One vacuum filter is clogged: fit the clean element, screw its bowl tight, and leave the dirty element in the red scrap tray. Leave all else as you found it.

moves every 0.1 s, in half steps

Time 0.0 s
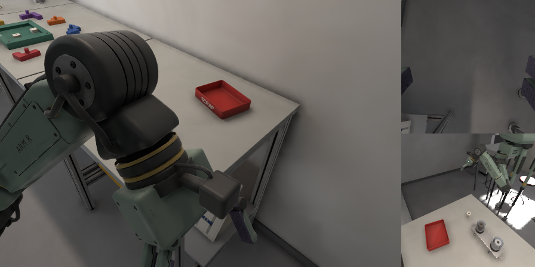C541 R510575270546579460438497422120e417590298

hold
B500501500
B500505500
B501511500
B501517500
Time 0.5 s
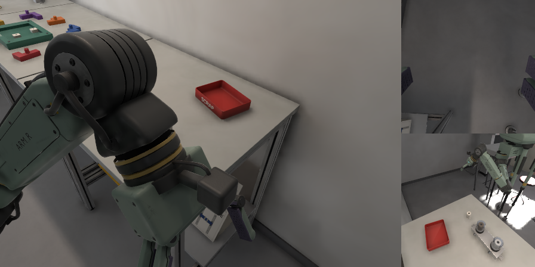C541 R509575271546579460438497422120e416590300

B502522500
B502526500
B502530499
B502535499
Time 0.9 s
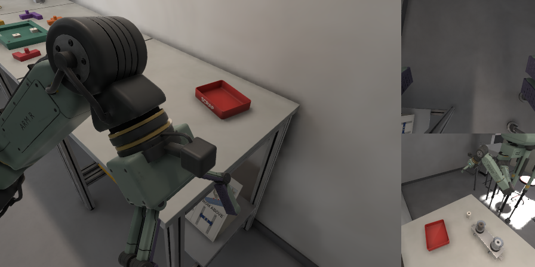C541 R505575280546579460438497422120e412590309

B502539499
B503541500
B503542500
B503544500
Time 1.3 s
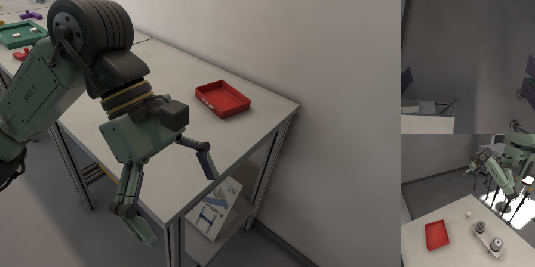C541 R498575295546579460437497422120e405590324

B503545500
B503545500
B503545499
B503544499
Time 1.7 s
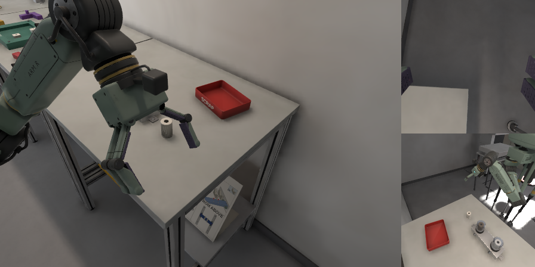C541 R490575312546579460437497422120e398590341

B503541499
B503538500
B502536500
B502532500
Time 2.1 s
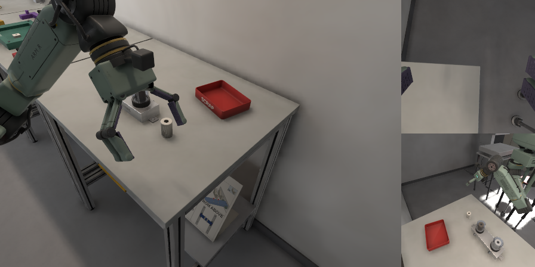C541 R484575327546579459437497422120e391590356

B502527500
B502522500
B501518500
B501512500
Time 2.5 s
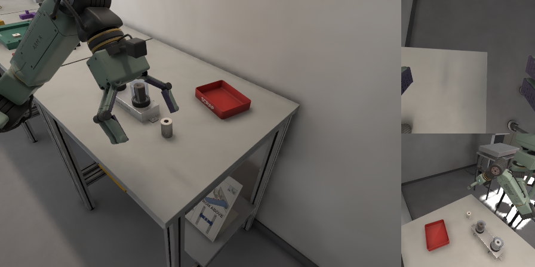C541 R480575336546579459437496422120e387590365

B500507499
hold
hold
hold
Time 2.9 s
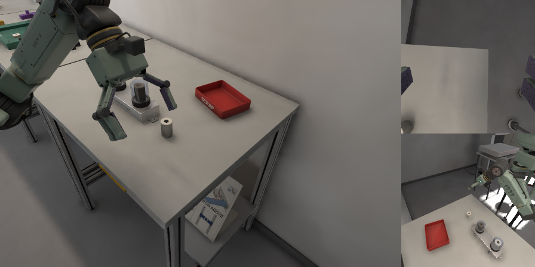C541 R479575337546579459437497422120e387590366

hold
R495500515506508499500e487484501
R490500530513516499500e476462503
R485498544521522499500e464444503
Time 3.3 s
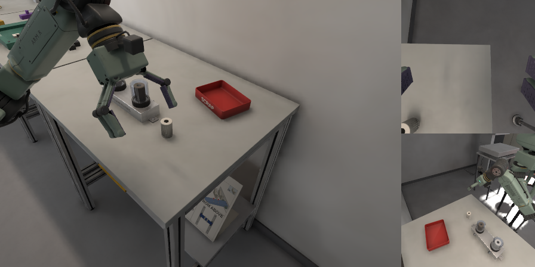C541 R478575340544581460433500426120e384586367

R483498553525526499500e461432501
R480498559527530498500e468434498
R480500559525532499500e476444499
R479500557523532500500e478440495
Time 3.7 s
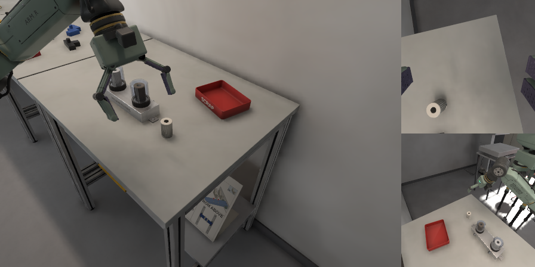C541 R474574351537587467419513442120e378574366

R480500559524532501500e477440493
R480496559524532501500e486440492
R481498556523532503500e488442491
R482502558523532503500e488440488
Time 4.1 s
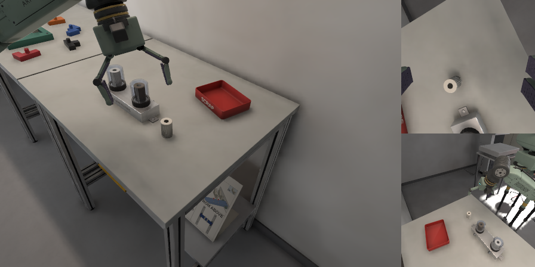C541 R470575363529592473408519466120e374562365

R482498558523532503500e494446490
R480498559521534504500e498450489
R480498559519534505500e505460492
R480500559520536506500e507466493
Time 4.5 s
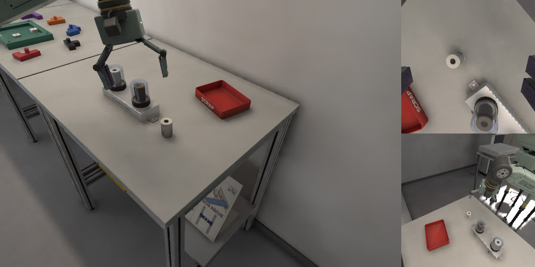C541 R466574376521596481402520492120e374552363

R482500558520536506500e508460490
R482500558519536507500e508462490
R479498557517536508500
R481498556517536508500
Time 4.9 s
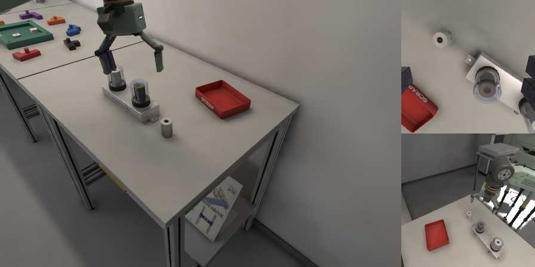C541 R462574388512599488403514520120e376546362

R482500558517536508500
R482500558515534509500
R482498558513534511500
R483498548511530510500
